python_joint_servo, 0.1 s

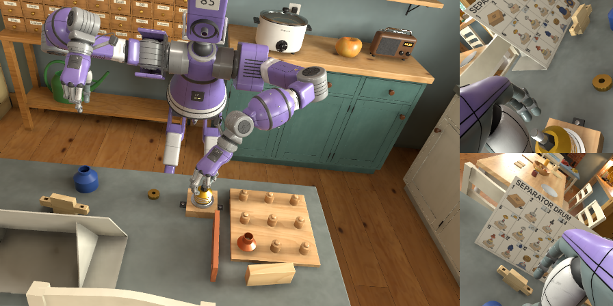R joints 151 78 -83 116 -94 92 -137, 458 -329 306, 0 0 -100, 100 -9 0, 23, tips 15 21 124, 16 73 125, 6 44 74, -10 40 66. L joints -38 143 64 106 83 -39 32, 544 42 109, -1 0 -100, -73 68 0, 66, tips 15 -6 125, 24 -87 126, 6 -88 126, -10 -40 66. Torso joints 363. Base. Camera 1346 -18 888, -77 12 -62, 3 99 14
right.servo_j([2.632, 1.355, -1.455, 2.032, -1.642, 1.612, -2.398])
right.gripper.move(0.023)
right.move_thumb(0.015, 0.021, 0.124)
right.move_index(0.016, 0.073, 0.125)
right.move_middle(0.006, 0.044, 0.074)
right.move_ring(-0.010, 0.040, 0.066)
left.servo_j([-0.671, 2.495, 1.108, 1.856, 1.448, -0.683, 0.558])
left.gripper.move(0.066)
left.move_thumb(0.015, -0.006, 0.125)
left.move_index(0.024, -0.087, 0.126)
left.move_middle(0.006, -0.088, 0.126)
left.move_ring(-0.010, -0.040, 0.066)
torso.move(0.363)
base.move(0.000, 0.000, 0.000)

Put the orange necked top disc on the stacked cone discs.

right.servo_j([2.632, 1.353, -1.456, 2.031, -1.643, 1.611, -2.398])
right.move_index(0.016, 0.072, 0.125)
left.servo_j([-0.612, 2.476, 1.141, 1.797, 1.600, -0.741, 0.431])
left.gripper.move(0.067)
